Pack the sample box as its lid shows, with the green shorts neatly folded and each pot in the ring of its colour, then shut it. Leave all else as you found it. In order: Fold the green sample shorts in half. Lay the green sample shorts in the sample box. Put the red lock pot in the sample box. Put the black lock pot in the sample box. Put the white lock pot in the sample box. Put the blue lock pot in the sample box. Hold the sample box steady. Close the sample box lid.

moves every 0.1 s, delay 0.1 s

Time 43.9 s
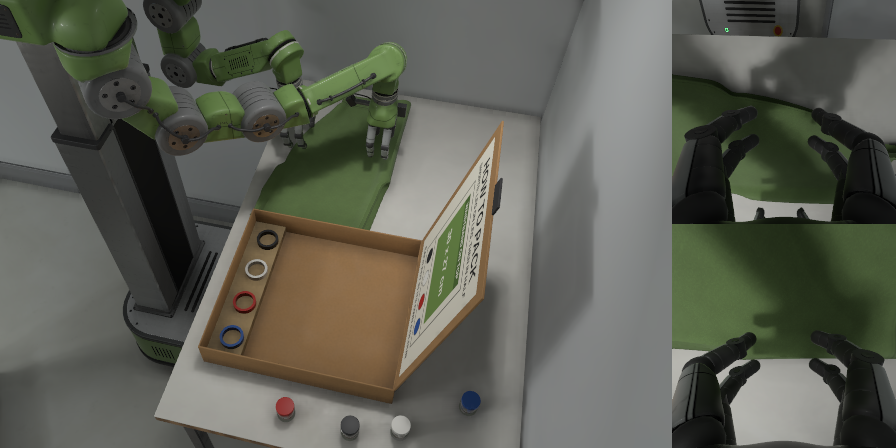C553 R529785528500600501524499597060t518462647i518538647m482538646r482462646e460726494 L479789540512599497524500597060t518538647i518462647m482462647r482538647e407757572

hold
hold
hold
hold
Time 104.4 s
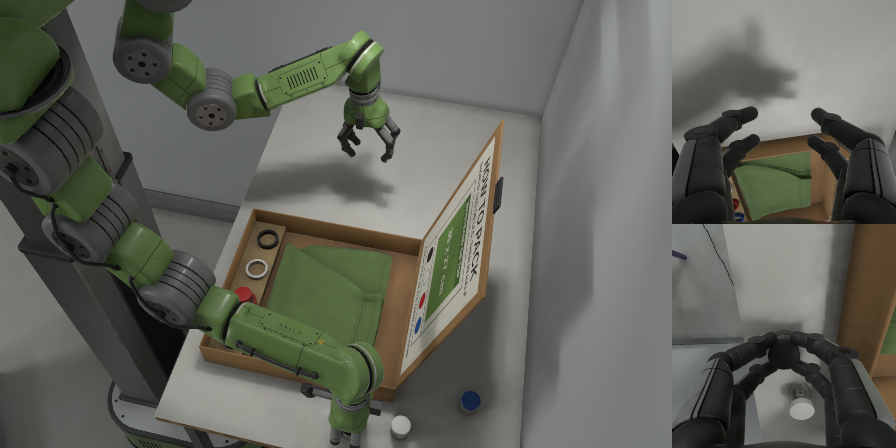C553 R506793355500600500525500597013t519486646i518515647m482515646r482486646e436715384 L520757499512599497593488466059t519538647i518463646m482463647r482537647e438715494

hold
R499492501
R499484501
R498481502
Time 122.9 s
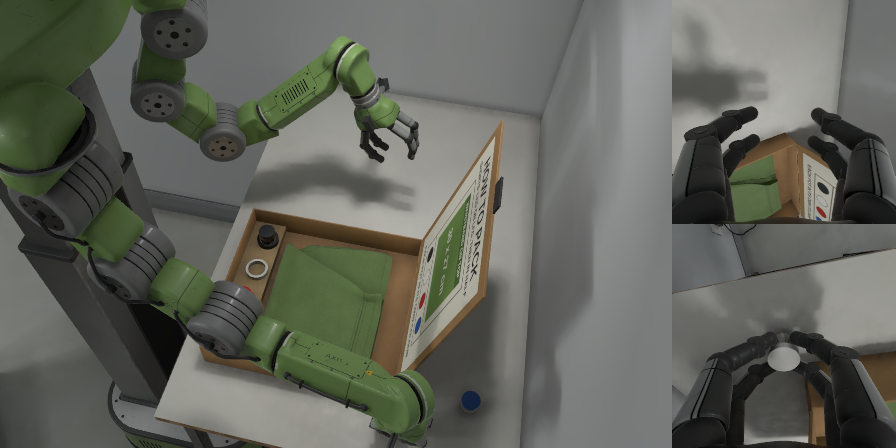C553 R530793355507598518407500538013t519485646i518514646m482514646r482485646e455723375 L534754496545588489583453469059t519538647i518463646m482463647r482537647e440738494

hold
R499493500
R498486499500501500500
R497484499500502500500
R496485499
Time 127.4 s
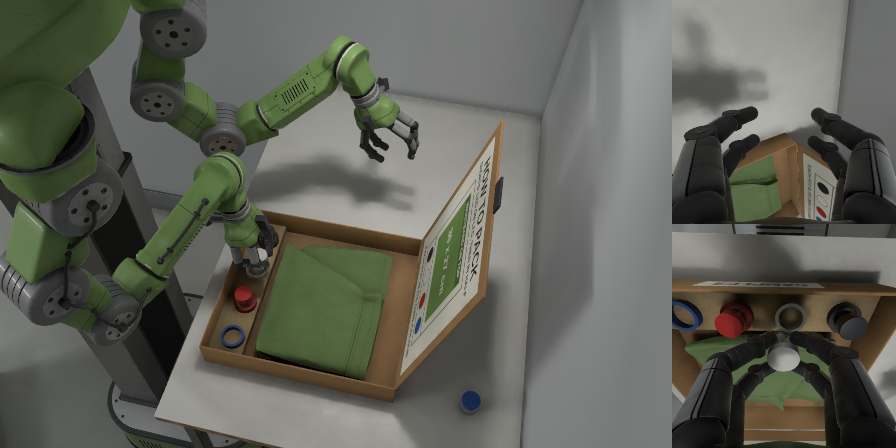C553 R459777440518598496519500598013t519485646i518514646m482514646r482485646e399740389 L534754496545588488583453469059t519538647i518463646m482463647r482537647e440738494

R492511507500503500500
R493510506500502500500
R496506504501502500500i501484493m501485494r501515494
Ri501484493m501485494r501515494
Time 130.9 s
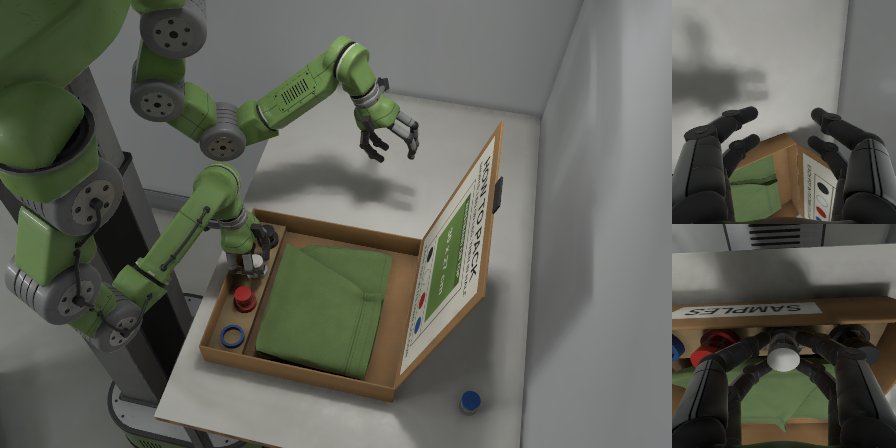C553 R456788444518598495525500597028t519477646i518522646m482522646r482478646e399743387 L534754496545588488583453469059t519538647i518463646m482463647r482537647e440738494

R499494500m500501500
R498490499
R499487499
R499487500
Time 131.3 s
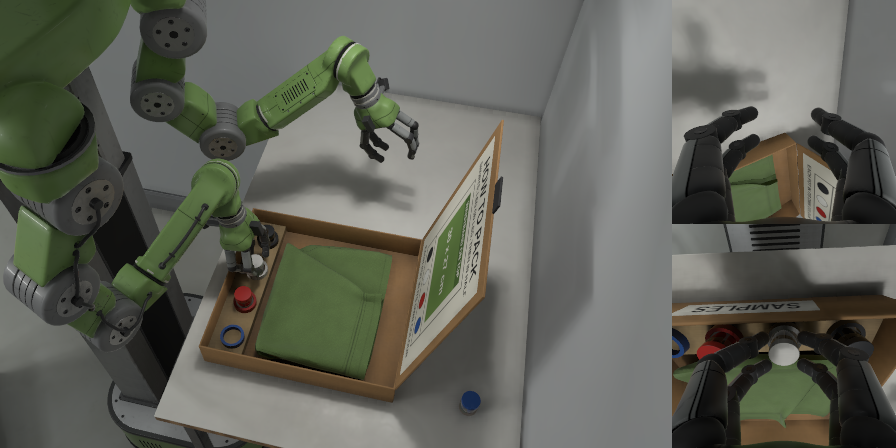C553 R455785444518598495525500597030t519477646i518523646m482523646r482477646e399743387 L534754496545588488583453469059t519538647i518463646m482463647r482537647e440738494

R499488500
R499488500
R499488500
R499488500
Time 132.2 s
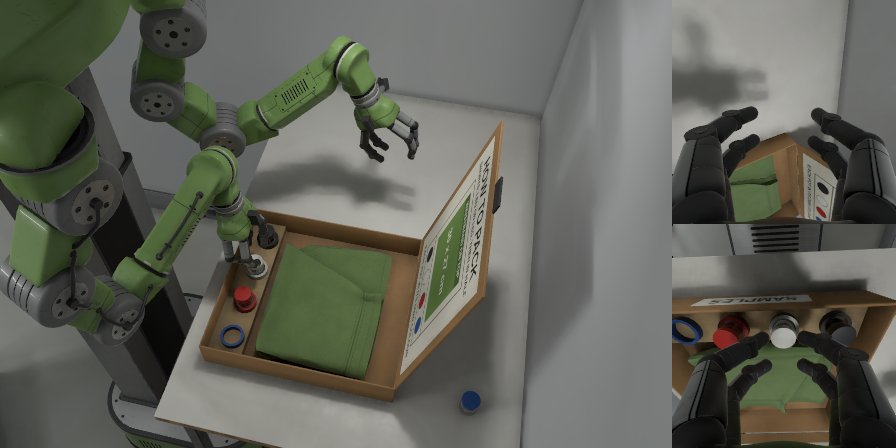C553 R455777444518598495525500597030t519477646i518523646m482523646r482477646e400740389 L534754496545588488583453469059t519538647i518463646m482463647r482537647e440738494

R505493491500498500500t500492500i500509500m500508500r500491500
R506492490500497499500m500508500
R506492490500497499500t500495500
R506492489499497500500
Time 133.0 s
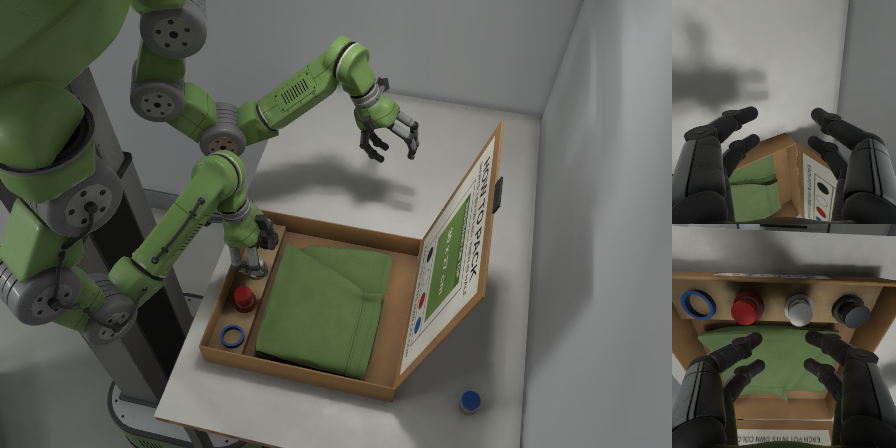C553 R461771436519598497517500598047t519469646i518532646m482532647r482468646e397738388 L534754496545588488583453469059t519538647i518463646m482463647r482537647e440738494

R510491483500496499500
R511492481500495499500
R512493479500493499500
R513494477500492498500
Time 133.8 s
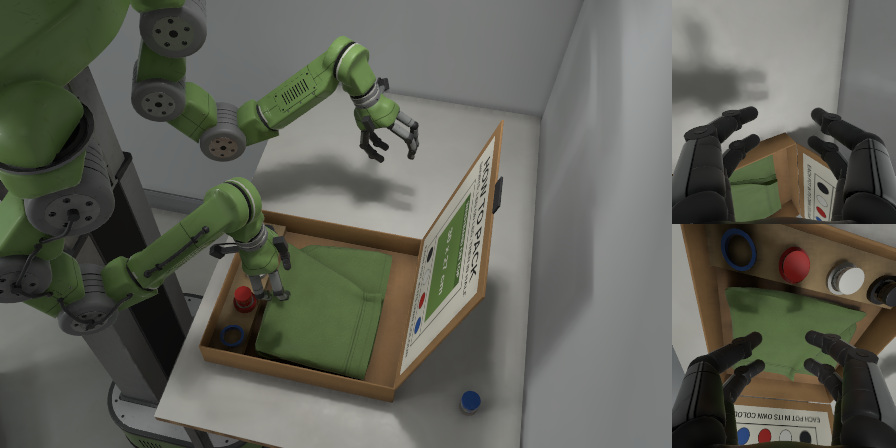C553 R471765419522598502499499600047t519469646i518532646m482532647r482468646e392735391 L534754496545588488583453469059t519538647i518463646m482463647r482537647e440738494

R516494466500489498500
R516495464499488498500
R517495462499487497500
R517495462500487497500
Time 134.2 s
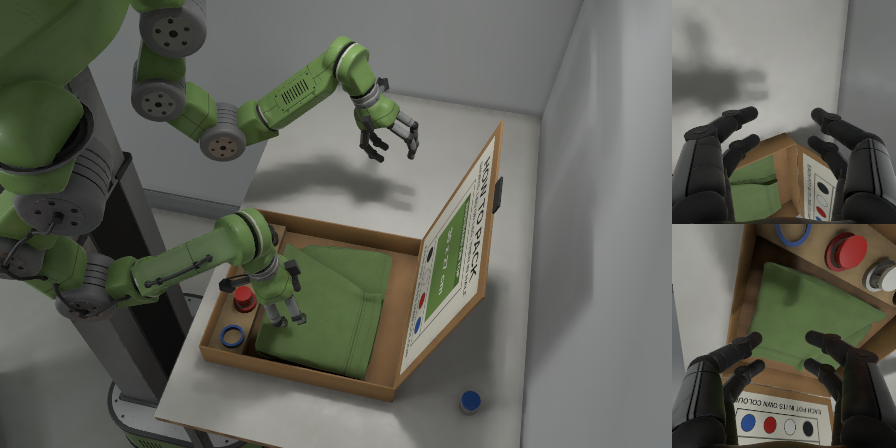C553 R479762402524597507479498598047t519469646i518532646m482532647r482468646e394733397 L534754496545588488583453469059t519538647i518463646m482463647r482537647e440738494

R517495462500488498500
R518495463500488498500
R519496464500487498500
R519496466500487498500
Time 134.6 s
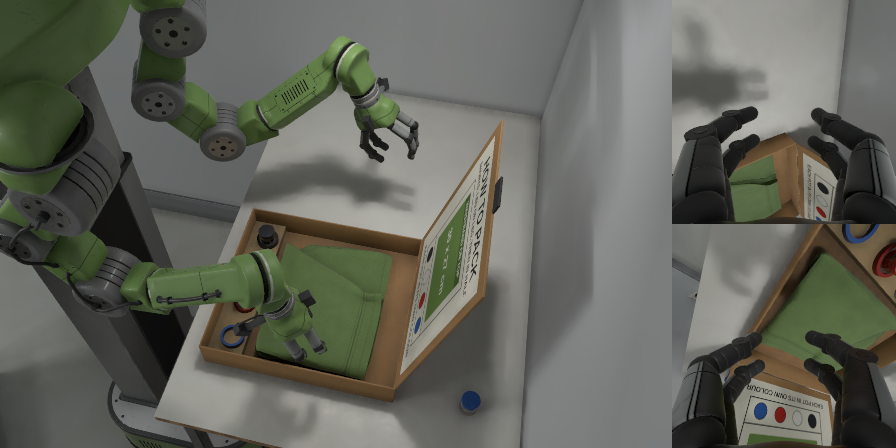C553 R485760387525596512463498593047t519469646i518532646m482532647r482468646e404732398 L534754496545588488583453469059t519538647i518463646m482463647r482537647e440738494

R519496469500488498500
R520497472500488498500
R520497475500488497500
R520497478500489497500
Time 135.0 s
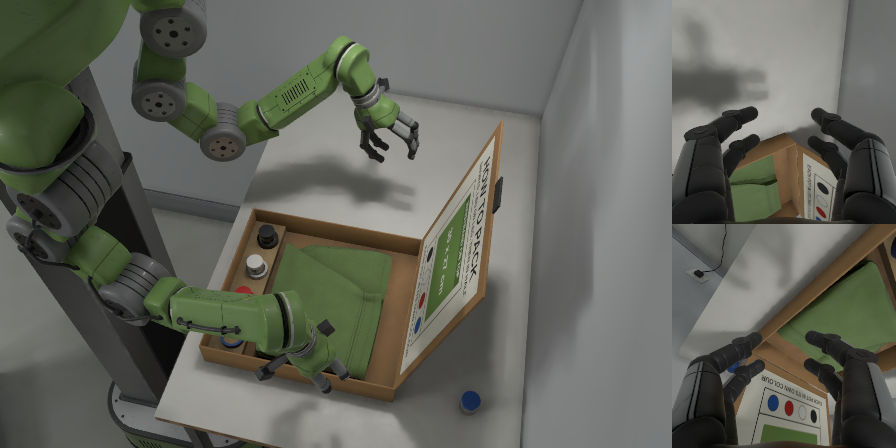C553 R495759371524595519443498582047t519469646i518532646m482532647r482468646e417728391 L534754496545588488583453469059t519538647i518463646m482463647r482537647e440738494

R520497480500490498500
R519498483501490498500
R519498485501490498500
R519498486501491498500
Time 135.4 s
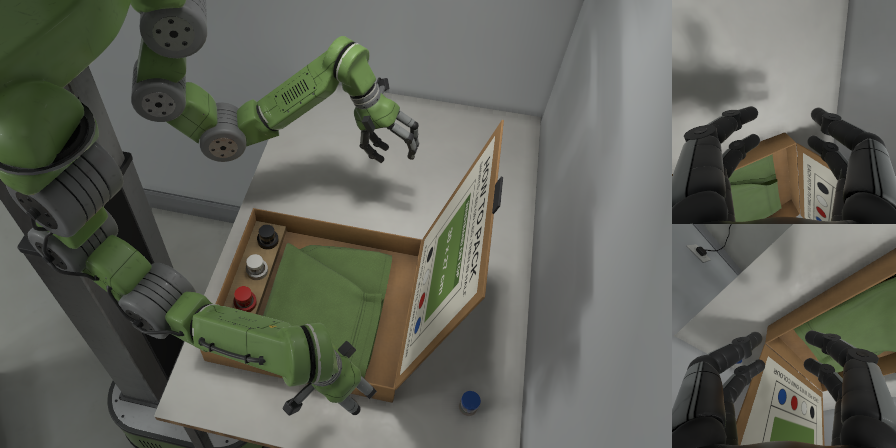C553 R504758362523594524430499572047t519469646i518532646m482532647r482468646e427725384 L534754496545588488583453469059t519538647i518463646m482463647r482537647e440738494

R518497487502491498500
R516498489502492498500
R515498490501493498500
R514498490501493498500
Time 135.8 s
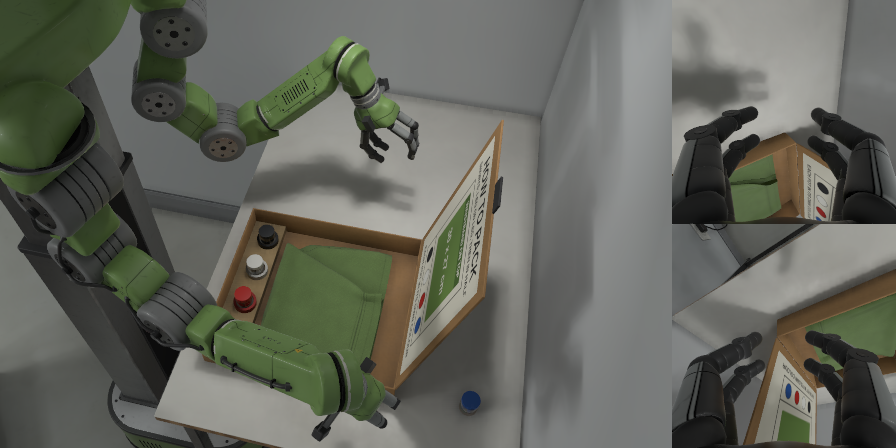C553 R513758356522593530421498561047t519469646i518532646m482532647r482468646e437721377 L534754496545588489583453469059t519538647i518463646m482463647r482537647e440738494

R513498492501494498500
R513499493501495498500
R512499494501495499500
R511499494500495499500
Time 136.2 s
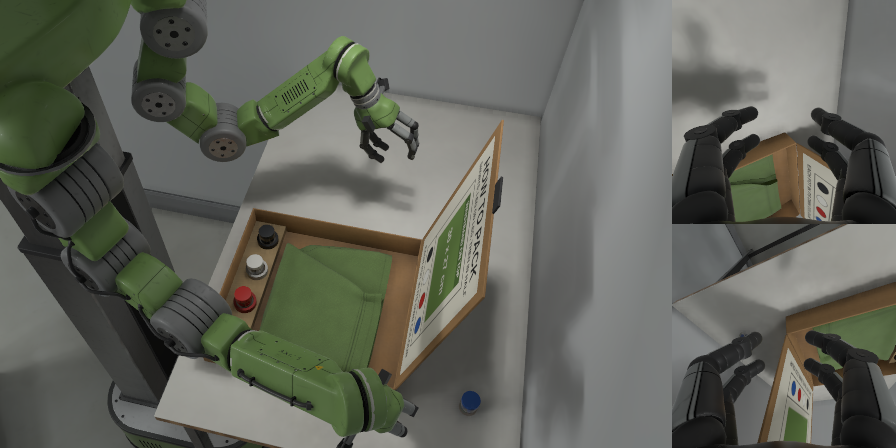C553 R518757353521592534416499554047t519469646i518532646m482532647r482468646e443718372 L534754496545588489583453469059t519538647i518463646m482463647r482537647e440738494

R510499495500495499500
R510499496501495499500
R509498497501496499500
R504498498500498499500
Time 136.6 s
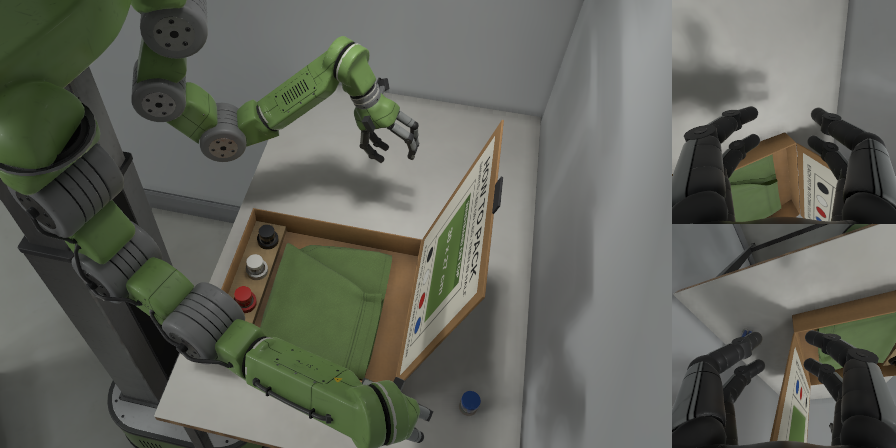C553 R524757350518591537411499546047t519469646i518532646m482532647r482468646e449714368 L534754496545588489583453469059t519538647i518463646m482463647r482537647e440738494

R500499500
hold
hold
hold
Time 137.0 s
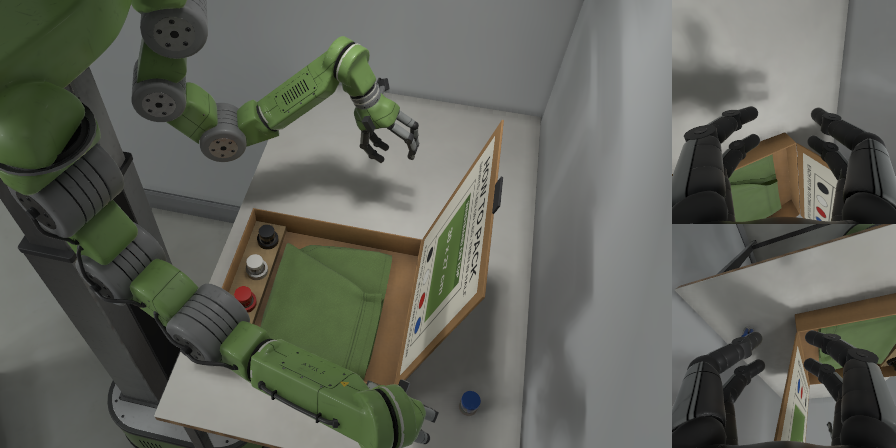C553 R526757349518591538410500544047t519469646i518532646m482532647r482468646e450713368 L534754496545588489583453469059t519538647i518463646m482463647r482537647e440738494

hold
R500500501
hold
hold
hold
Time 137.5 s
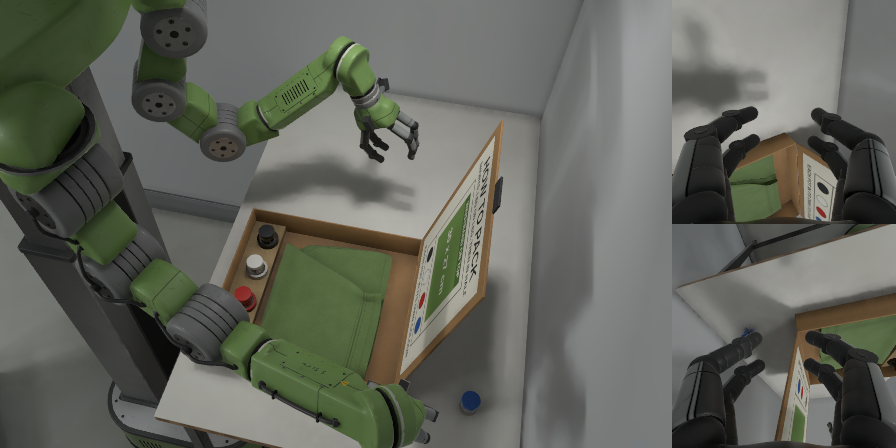C553 R526757350518591538410500544047t519469646i518532646m482532647r482468646e451713368 L534754496545588489583453469059t519538647i518463646m482463647r482537647e440738494

B503500500
B512501500
B524502500
B535502500
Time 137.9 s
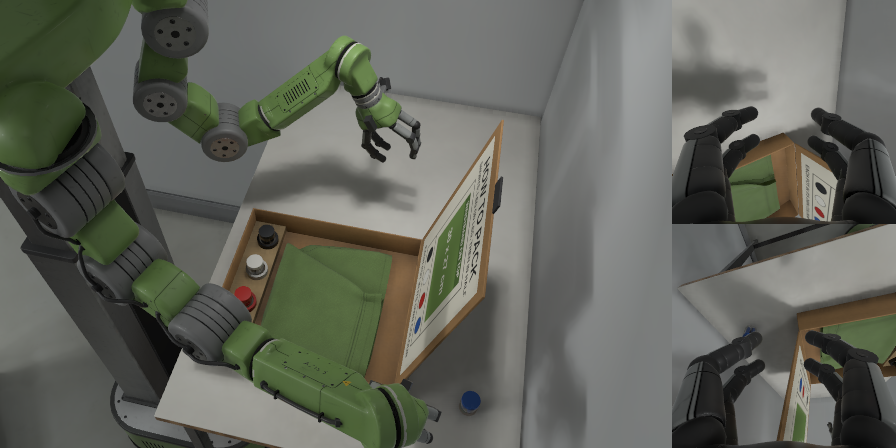C553 R528756349519591538410500544047t519469646i518532646m482532647r482468646e453713367 L536754495546588488582453469059t519538647i518463646m482463647r482537647e442738494

B543502500
B546503500
B544503500
B538502500
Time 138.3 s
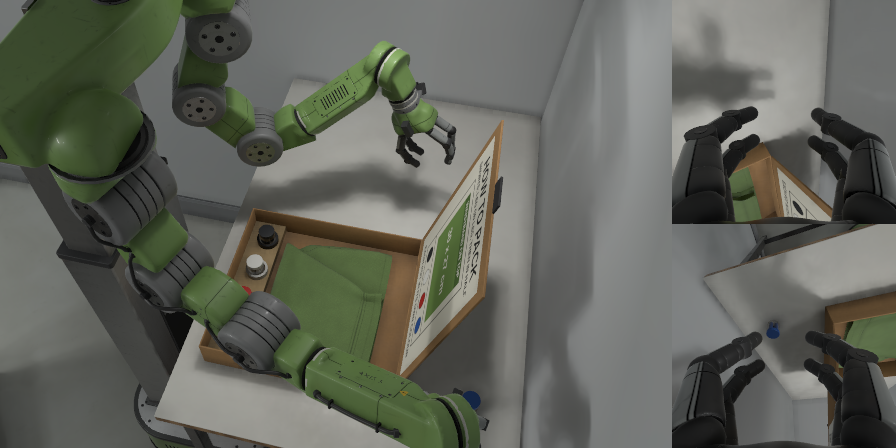C553 R548758346518591538410499544047t519469646i518532646m482532647r482468646e470713364 L557755491545589489583454468059t519538647i518463646m482463647r482537647e459738491

B528502500
B516501500
hold
hold
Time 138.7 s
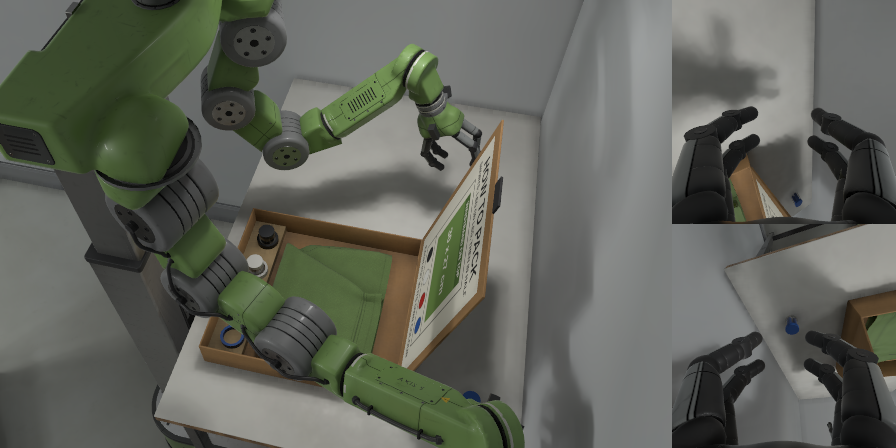C553 R559758344518591538410499544047t519469646i518532646m482532647r482468646e482714362 L567755490545589489583454468059t519538647i518463646m482463647r482537647e471738488

hold
hold
hold
hold
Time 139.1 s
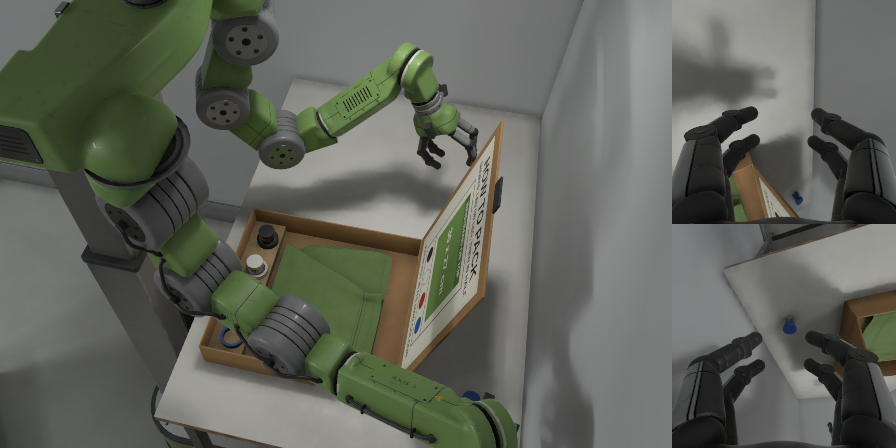C553 R557757344519591538410500544047t519469646i518532646m482532647r482468646e482713362 L565754490546588489583453469059t519538647i518463646m482463647r482537647e472738488

hold
hold
hold
hold
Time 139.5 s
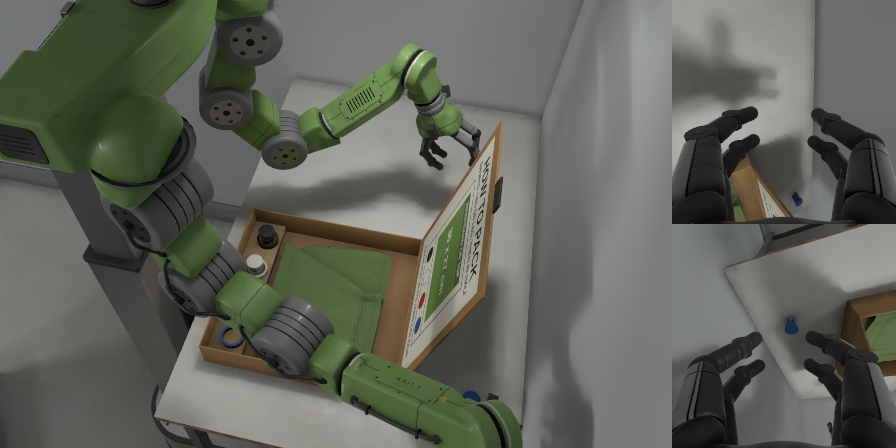C553 R558757344518591538410500544047t519469646i518532646m482532647r482468646e483713362 L566754490545588489583453469059t519538647i518463646m482463647r482537647e472738488

R499501500 L499501500
R500506500e501506499 L500506500e501506500
R500513501e501514500 L500513500e502514500
R499520501e501520500 L500520500e501520500
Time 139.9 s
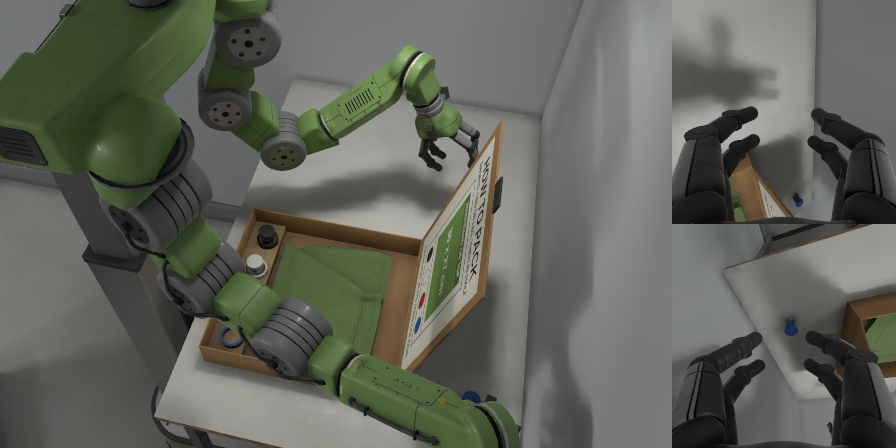C553 R558758344518591538410500544047t519469646i518532646m482532647r482468646e483714362 L566756490546588489583453469059t519538647i518463646m482463647r482537647e472739488

R499524501e500522500 L499525501e499522500
R499523500e501522500 L498524501e499522500
R499522500e501522500 L499523501e500522500
R499521500e501522500 L499521500e501522500
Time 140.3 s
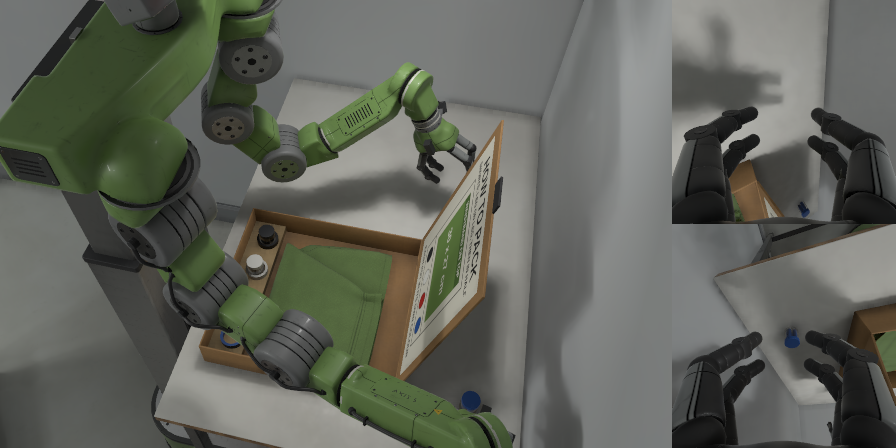C553 R558770344518591538410500544047t519469646i518532646m482532647r482468646e482724362 L566767490545588488583453469059t519538647i518463646m482463647r482537647e471749488

R499521501e501522500 L499521500e501522500
R499520500e501521500 L499521501e501522500
R499519500e501520500 L499519501e502521500
R499513500e501518499 L499513500e504519501
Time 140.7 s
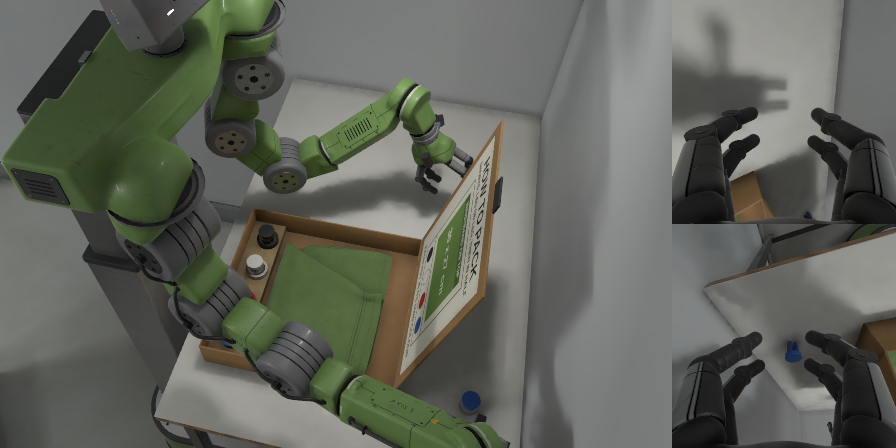C553 R558780344518591538410500544047t519469646i518532646m482532647r482468646e482734362 L566777490545588488583453469059t519538647i518463646m482463647r482537647e471758488

R499505501 L500505500
hold
hold
hold
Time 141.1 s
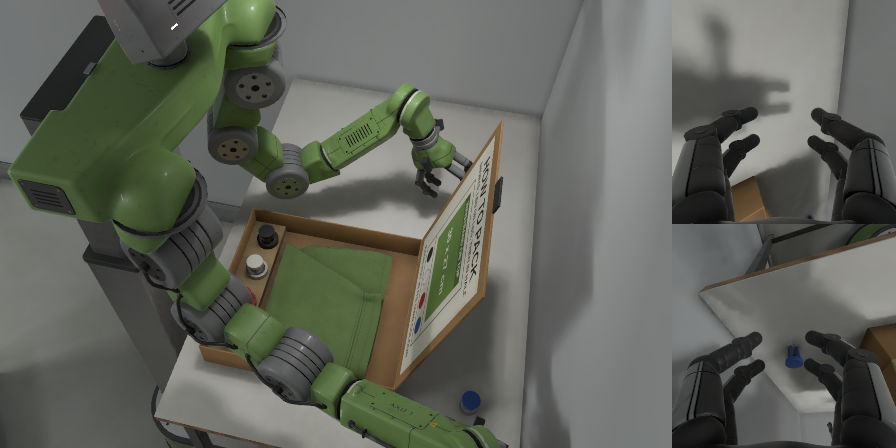C553 R558782344518591538410500544047t519469646i518532646m482532647r482468646e483738362 L566779490545588489583453469059t519538647i518463646m482463647r482537647e472763488

hold
R500500503
R501500506
R501500508
R501500510
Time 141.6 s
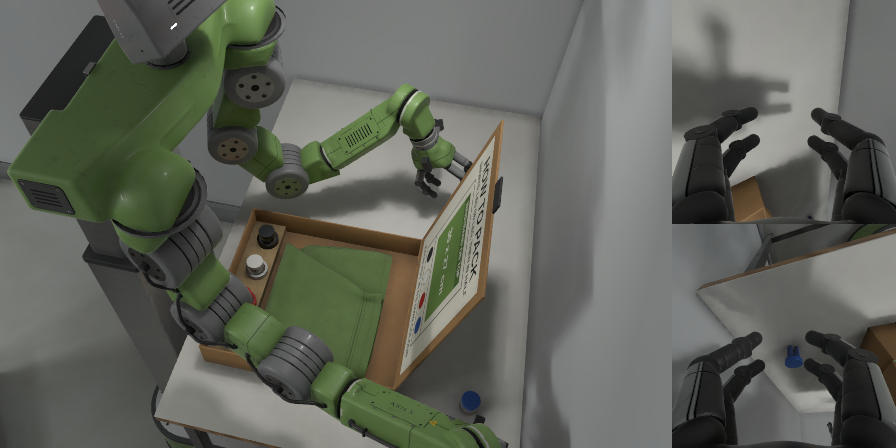C553 R558782345518591538410500544047t519469646i518532646m482532647r482468646e483739362 L566779490545588489583453469059t519538647i518463646m482463647r482537647e472763488

R501500511
R502500513
R503500514
R503501515
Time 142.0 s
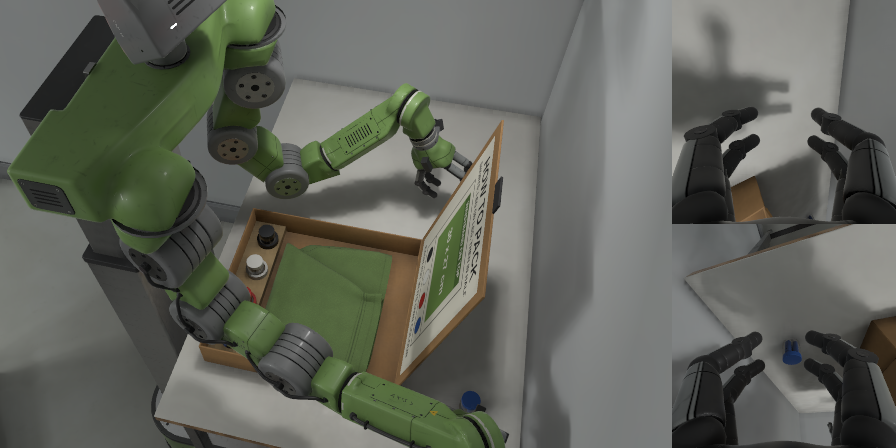C553 R559783350518591538410500544047t519469646i518532646m482532647r482468646e482740365 L566779490545588489583453469059t519538647i518463646m482463647r482537647e472763488

R503502517
R503503517500500499500
R503504516
R503504515
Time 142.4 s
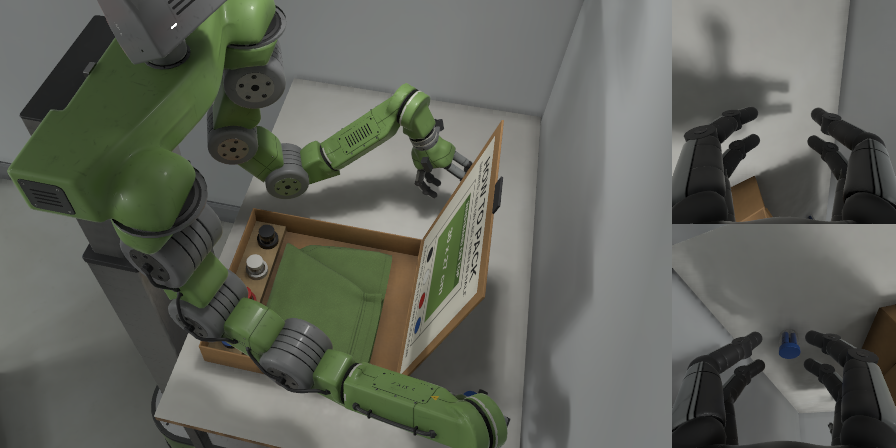C553 R561784357519591537410500544047t519469646i518532646m482532647r482468646e482742368 L566779490545588489583453469059t519538647i518463646m482463647r482537647e472763488

R502505513
R502505512
R501505510
R501504508
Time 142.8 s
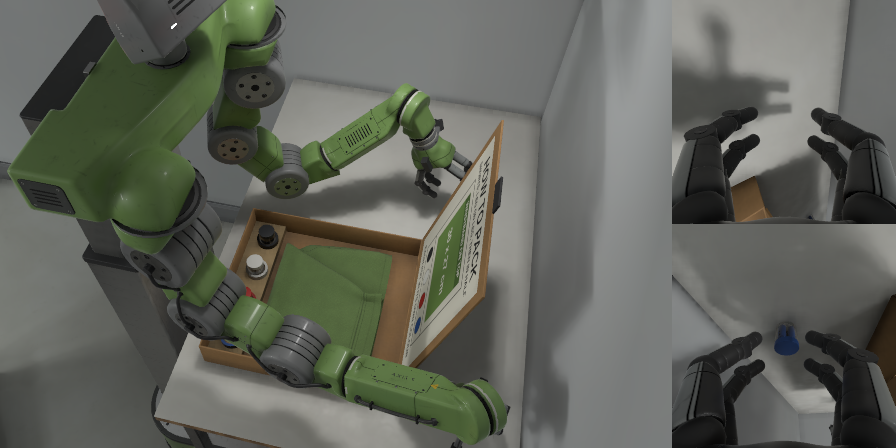C553 R563786363519591537410500544047t519469646i518532646m482532647r482468646e482744371 L566779490545588489583453469059t519538647i518463646m482463647r482537647e472763488

R501504507
R501503505
hold
hold
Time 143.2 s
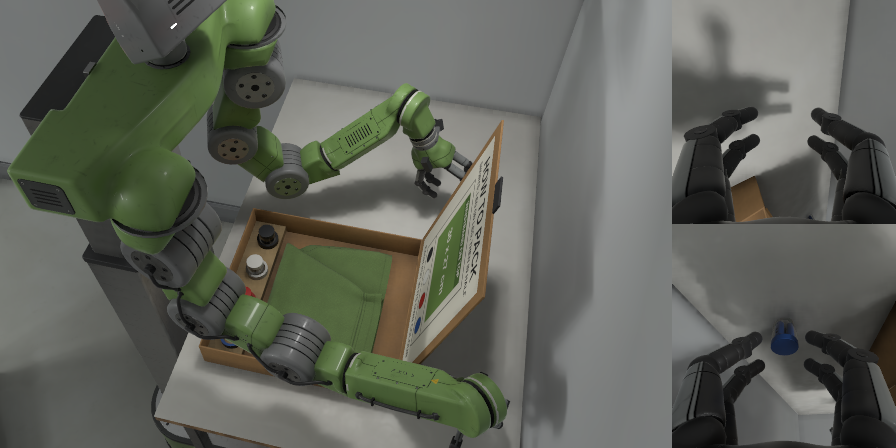C553 R564788366519591538410500544047t519469646i518532646m482532647r482468646e482745372 L566779490545588489583453469059t519538647i518463646m482463647r482537647e472763488

hold
R499501501t500504500i500495500m500495500r500505500
R499504502
R499506502t500501500i500499500m500499500r500501500
R499508502t500504500i500494499m500494499r500506499
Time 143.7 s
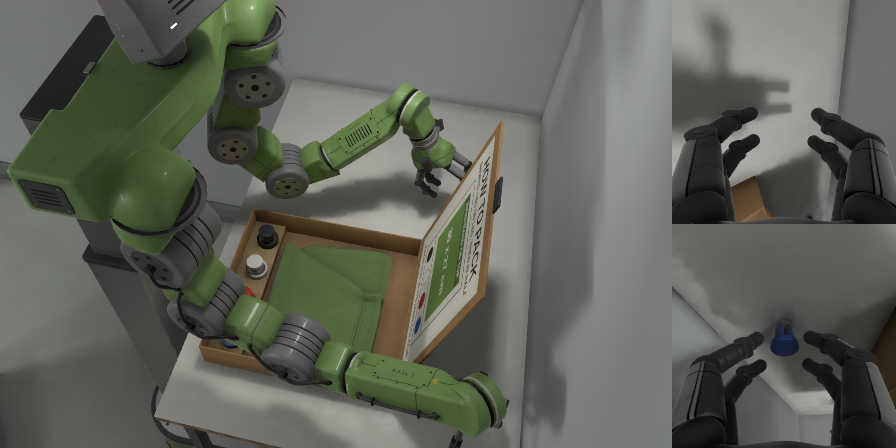C553 R564789366519591538410500544041t519471646i518529646m482529647r482471646e482745372 L566779490545588489583453469059t519538647i518463646m482463647r482537647e472763488

R500508502t500502500i500498500m500498500r500502500
R500508502t500503499i500494499m500494499r500506499
R500507502t500499500i500501500m500501500r500499500
R499505502t500499501
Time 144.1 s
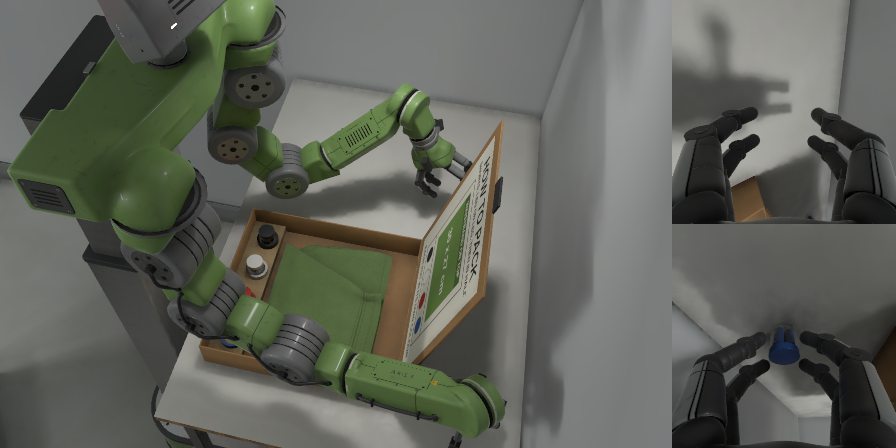C553 R564793367519591538410500544035t519474646i518525646m482525646r482475646e482747373 L566779490545588489583453469059t519538647i518463646m482463647r482537647e472763488

Rt500499501i500502501r500498501
hold
hold
Rt500505500i500495500m500496501r500505500
hold
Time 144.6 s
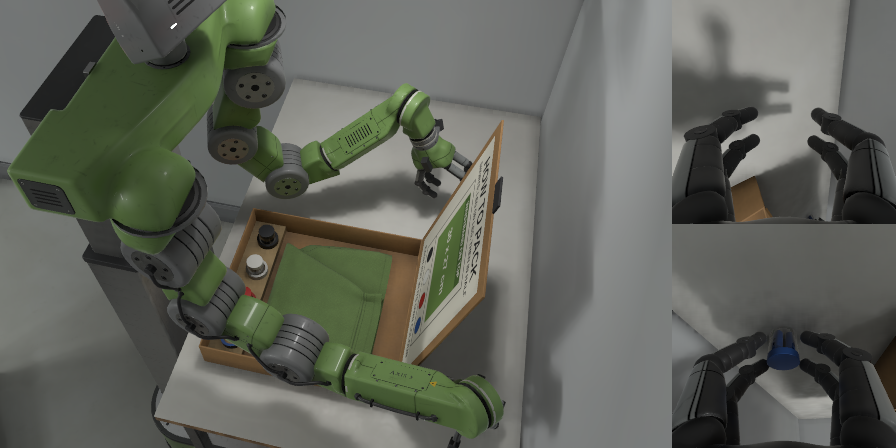C553 R564794367519591538410500544037t519473647i518526647m482526646r482474647e481747373 L566779490545588489583453469059t519538647i518463646m482463647r482537647e472763488

Rt500505500i500495500m500496500r500505500
Rt500505500i500495500m500494500r500505500
Rt500505500i500495500m500494500r500505500
Rt500505500i500495500m500495500r500505500
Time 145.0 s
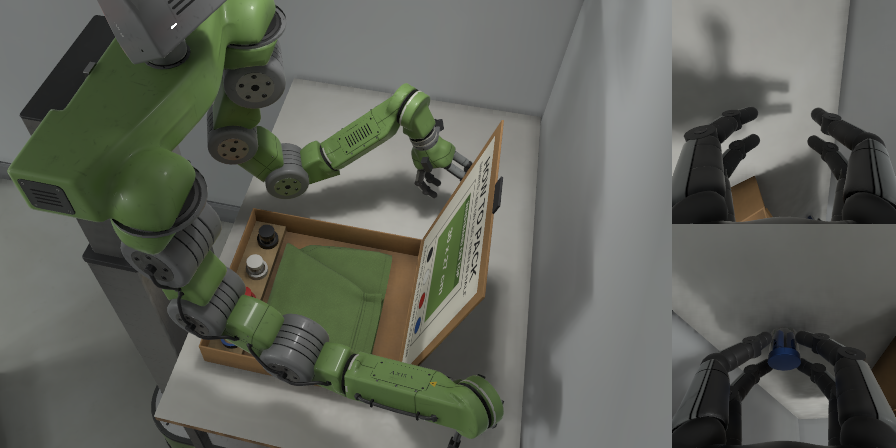C553 R564794367519591538410500544025t519480647i518521647m482522647r482479647e481747373 L566779490545588489583453469059t519538647i518463646m482463647r482537647e472763488

Rt500505500i500495500m500494500r500505500
Rt500503499i500496499m500496499r500503499
Rt500506497i500490496m500490496r500509496
Rt500510495i500484493m500484493r500515493
Rt500511495i500483493m500483493r500516493
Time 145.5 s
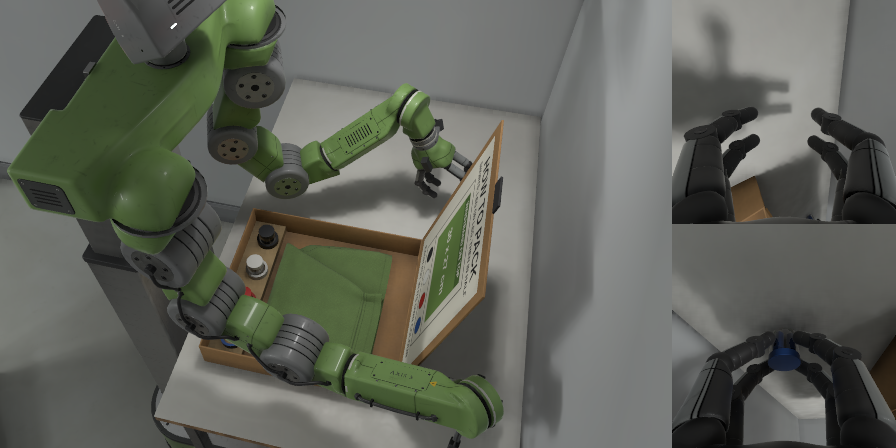C553 R564794367519591538410500544018t519483647i518518647m482518647r482483647e481747373 L566779490545588489583453469059t519538647i518463646m482463647r482537647e472763488

Rm500485494
Rr500514495
hold
hold
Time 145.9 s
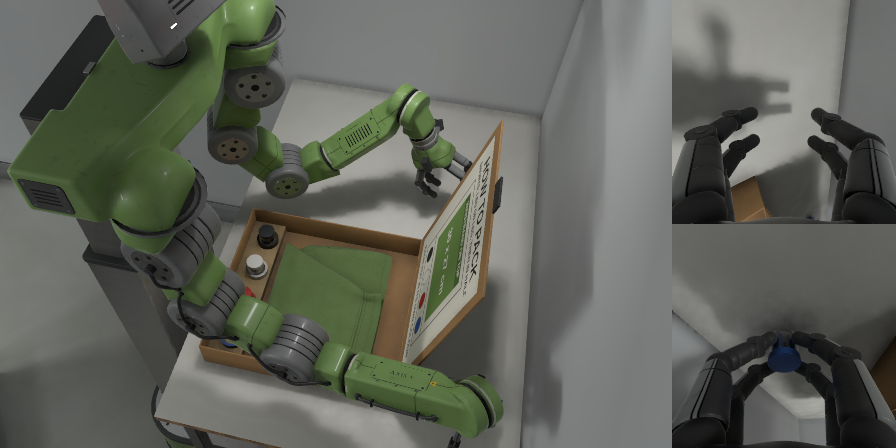C553 R564794367519591538410500544015t519485646i518517646m482515646r482485645e481747373 L566779490545588489583453469059t519538647i518463646m482463647r482537647e472763488

R499497500 L499498500
R499492500e501491499 L499492500e500493500
R499484500e501483499 L499484500e500484500
R499477500e502477499 L499477501e501478500
R499473500e502476499 L498474501e502476500
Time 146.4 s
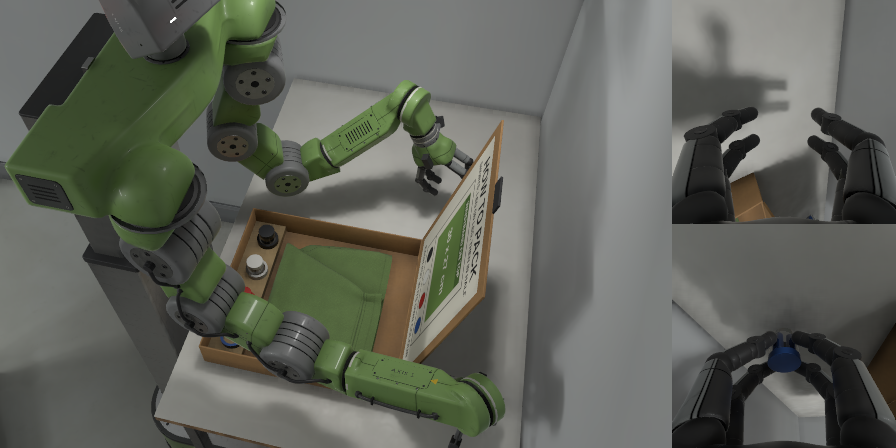C553 R564791367519591538410500544015t519485646i518517646m482515646r482485645e481744373 L566776490546588489583453469059t519538647i518463646m482463647r482537647e472760488

R499471500e502475499 L499471500e503475500
R499475500e502476499 L499475500e502477500
R499479501e501478499 L499478500e501478500
R499478501e501478500 L499478500e501478500
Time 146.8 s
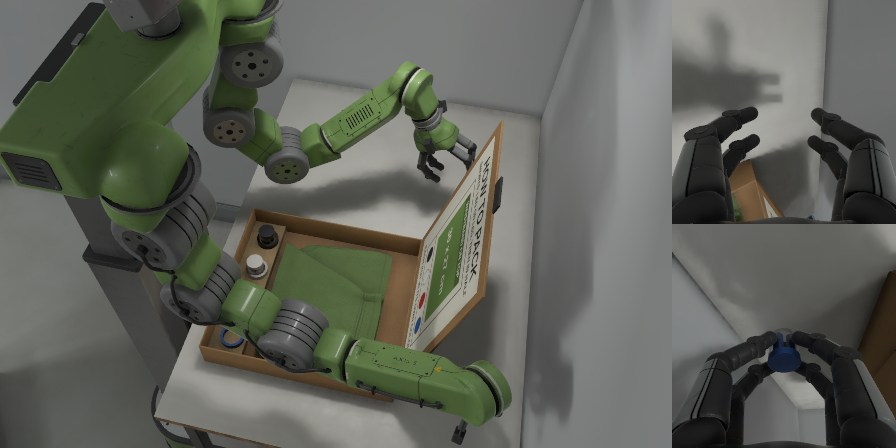C553 R564779367519591538410500544015t519485646i518517646m482515646r482485645e482733373 L566764490545588489583453469059t519538647i518463646m482463647r482537647e473749488

R499477500e501477499 L499478500e501478500
R499481500e501479499 L499482500e499479500
R499489500i500483493m500486495r500513496e501485500 L499489500e498485500
hold
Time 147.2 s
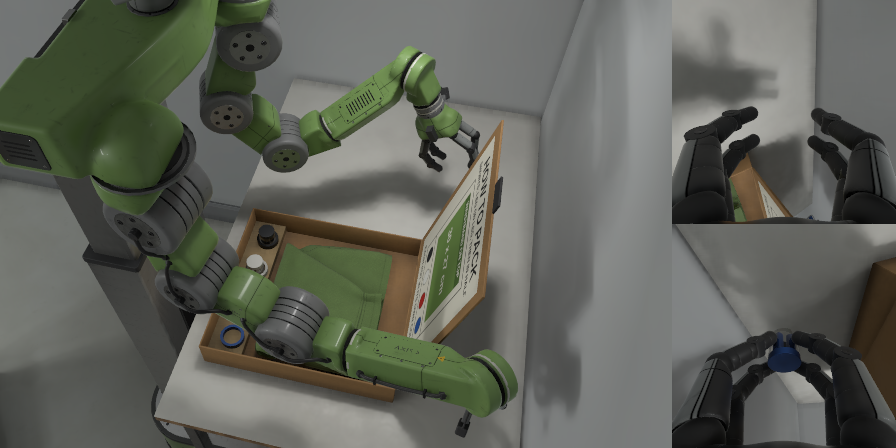C553 R564771367519591538410500544015t519485646i518516646m482515646r482485645e481724373 L566756490545588489583453469059t519538647i518463646m482463647r482537647e472740488

hold
hold
hold
hold
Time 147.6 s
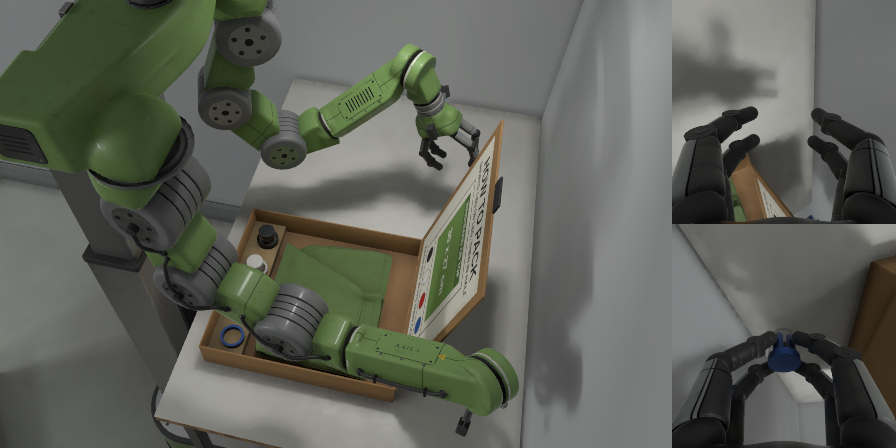C553 R564769367519591538410500544015t519485646i518516646m482515646r482485646e481722373 L566755490545588489583453469059t519538647i518463646m482463647r482537647e472738488

R497499496
R496499491500501500500
R495499488500502501500t499509497i501482492m501487495r501513495
R495499486499503501500
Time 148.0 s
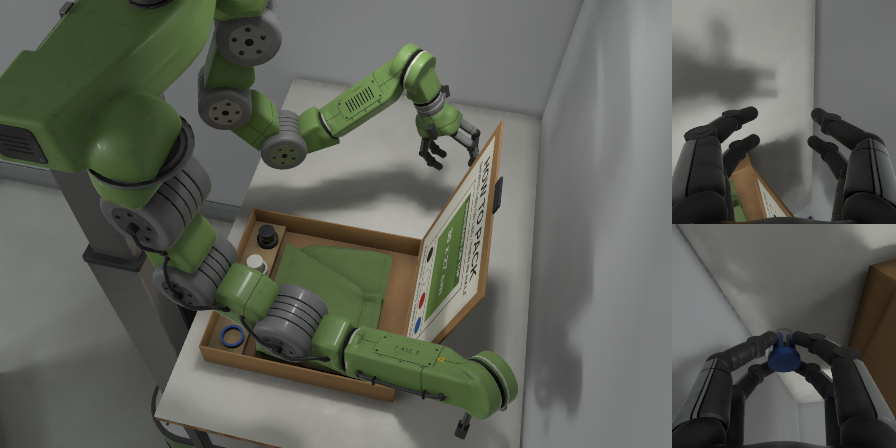C553 R563769365519591538411500545015t519485646i518516646m482515646r482485646e481722372 L566755490545588488583453469059t519538647i518463646m482463647r482537647e472738488

R493499484499503500500
R491499483499503500500i501484493m501487495r501513495
R489499482499504501500
R488499482499504501500
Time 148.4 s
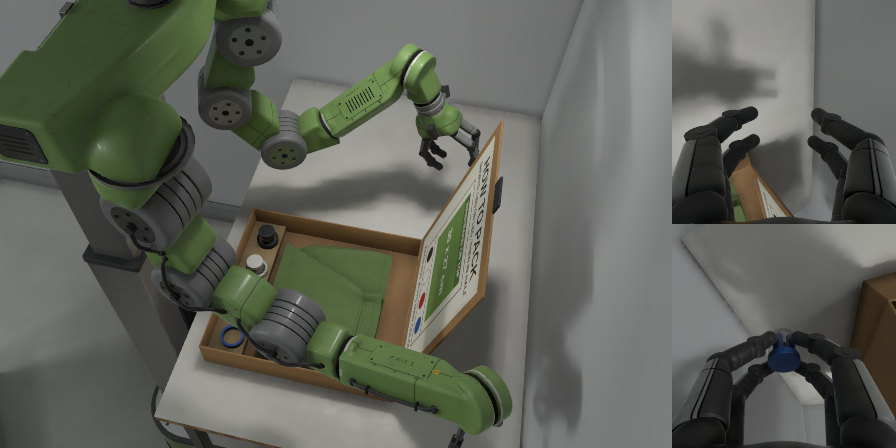C553 R561769358520591536413500549015t519485646i518516646m482515646r482485646e480722370 L566755490545588488583453469059t519538647i518463646m482463647r482537647e472738488

R487499482499505501500
R486499484498506501500
R484500486498507501500
R482499489499508501500 L499499501
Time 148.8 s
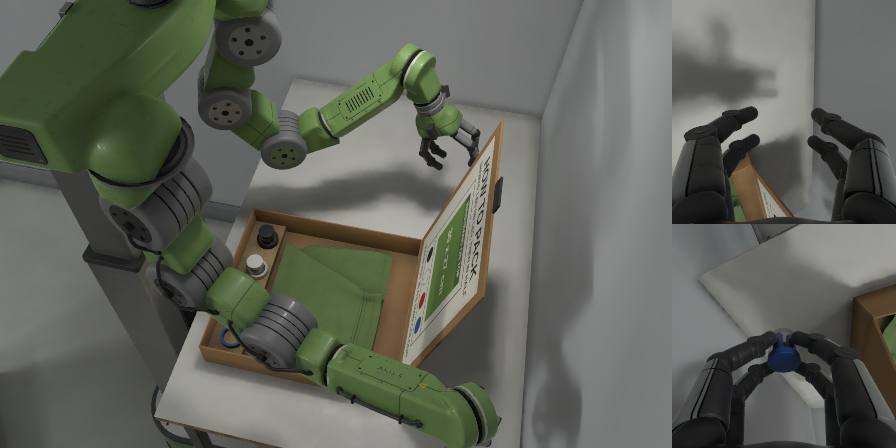C553 R555769350521592532417500556015t519485646i518516646m482515646r482485646e476723369 L566754490545588489583453469059t519538647i518463646m482463647r482537647e472738488

R481499491499508501500
R482499493499507501500
R484499496499505501500
R486499498499504501500
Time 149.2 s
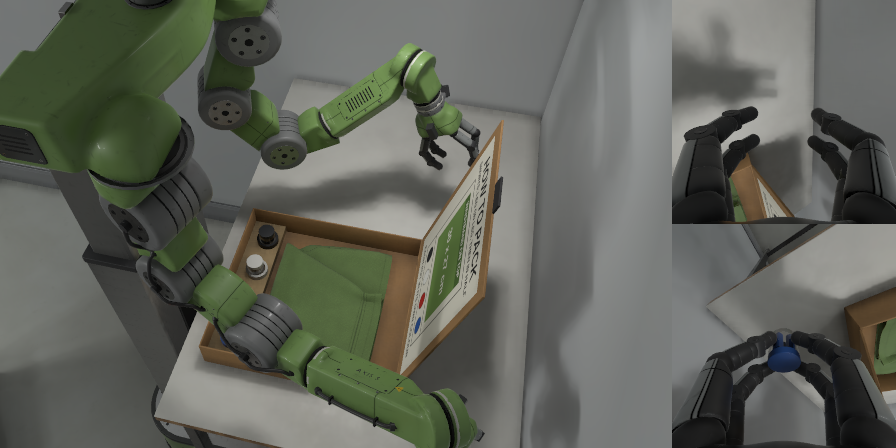C553 R548769346524593528424500565015t519485646i518516646m482515646r482485646e469726370 L566754490545588488583453469059t519538647i518463646m482463647r482537647e472738488

R488500498500504501500
R490499498500503500500
R494499500i501483493m501487495r501513495
hold
